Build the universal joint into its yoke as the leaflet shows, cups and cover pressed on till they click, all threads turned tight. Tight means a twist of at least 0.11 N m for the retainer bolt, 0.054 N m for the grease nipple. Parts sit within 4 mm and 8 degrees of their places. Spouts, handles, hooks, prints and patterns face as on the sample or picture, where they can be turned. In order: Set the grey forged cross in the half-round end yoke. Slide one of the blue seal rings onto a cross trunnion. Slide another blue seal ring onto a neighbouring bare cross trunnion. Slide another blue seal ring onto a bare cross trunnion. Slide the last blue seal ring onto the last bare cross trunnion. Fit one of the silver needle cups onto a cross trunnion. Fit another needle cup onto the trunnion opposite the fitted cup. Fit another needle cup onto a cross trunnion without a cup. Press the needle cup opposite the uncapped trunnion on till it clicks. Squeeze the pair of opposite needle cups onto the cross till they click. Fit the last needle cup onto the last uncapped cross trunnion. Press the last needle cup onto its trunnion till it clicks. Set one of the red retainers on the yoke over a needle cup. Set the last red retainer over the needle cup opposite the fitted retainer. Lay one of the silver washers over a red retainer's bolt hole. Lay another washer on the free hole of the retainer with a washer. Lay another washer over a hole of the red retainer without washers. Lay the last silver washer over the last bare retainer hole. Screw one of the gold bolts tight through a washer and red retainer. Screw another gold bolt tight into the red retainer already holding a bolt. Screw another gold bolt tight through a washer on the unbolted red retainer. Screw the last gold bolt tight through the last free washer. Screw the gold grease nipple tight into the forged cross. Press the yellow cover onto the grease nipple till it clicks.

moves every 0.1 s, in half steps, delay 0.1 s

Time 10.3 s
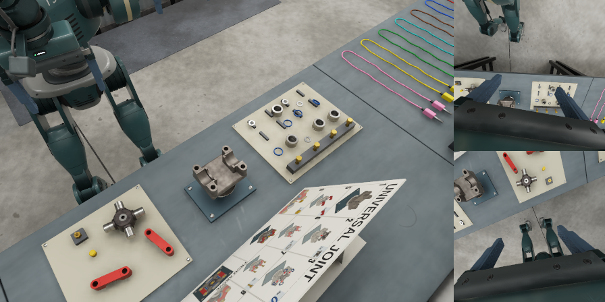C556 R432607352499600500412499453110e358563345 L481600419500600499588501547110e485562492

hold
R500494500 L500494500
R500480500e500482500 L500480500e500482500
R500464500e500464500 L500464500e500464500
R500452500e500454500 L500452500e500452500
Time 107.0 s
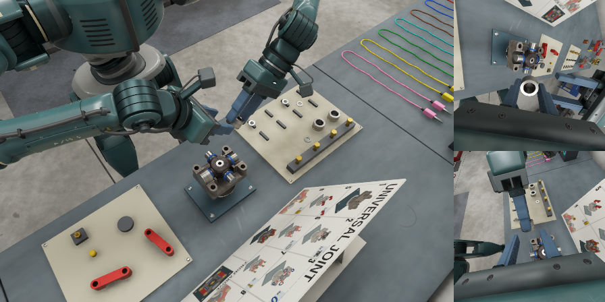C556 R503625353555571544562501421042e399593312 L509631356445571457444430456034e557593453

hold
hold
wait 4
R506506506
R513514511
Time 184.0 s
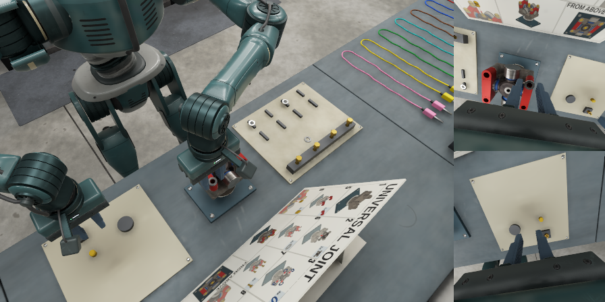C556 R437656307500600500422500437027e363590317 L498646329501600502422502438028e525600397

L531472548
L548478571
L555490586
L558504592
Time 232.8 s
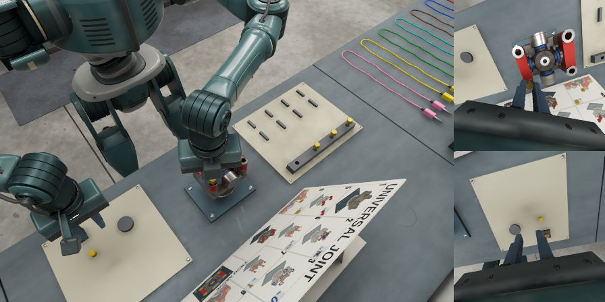C556 R437656307500600500422500437027e363589317 L498646328500600500600500503014e525595398

hold
hold
L498500502500500500510
L500500502500492500508
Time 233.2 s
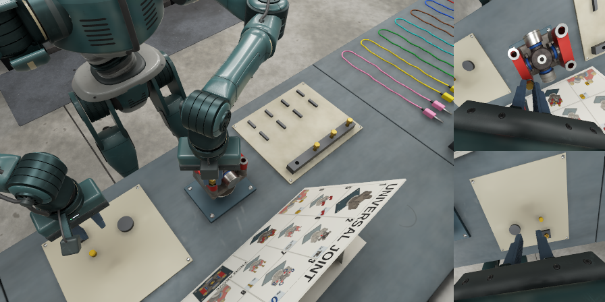C556 R437656307500600500422500437027e363589317 L497646328500600500600500501019e525595398

L502500500500452500500
L502500500500408500500
L500500500498382500500
L500500500498378500500
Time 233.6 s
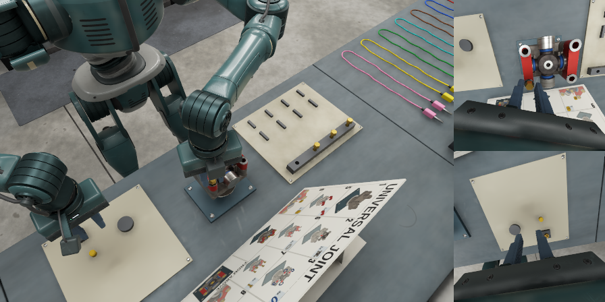C556 R437656307500600500422500437027e363589317 L498645328500600501585500552022e525595398

L500500500498378500500
L500500500498378500500e500510498
L500500500498378500500
L500502500498378500500
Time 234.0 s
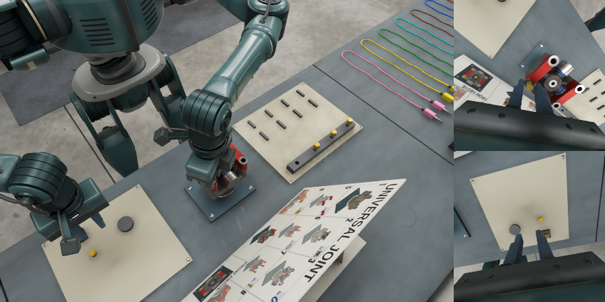C556 R437656307500600500422500437027e363588317 L498645328499600500515500599022e526596398

L500502500498376500500
L500500500498376500500
L500500500498378500500
L500500500500378498500
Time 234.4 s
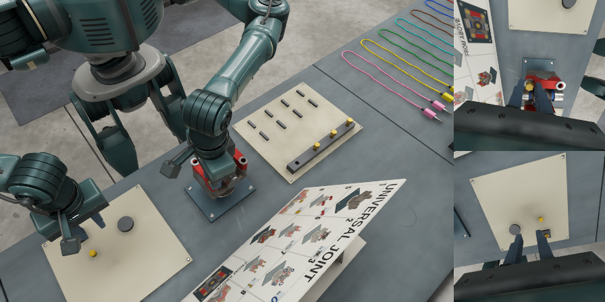C556 R437656307500600500422500437027e363588317 L498646328499600500434500575022e526597398

L500500500500378498500
L500500500498378500500
L500500500498378500500
L500500500498378500500
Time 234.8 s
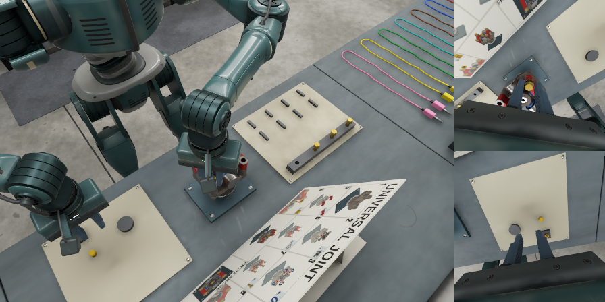C556 R437656307500600500422500437027e363588317 L498646328500600500400500497022e526597398

L500500500498378498500
L500500500498378498500
L500500500498378500500
L500500500498378500500
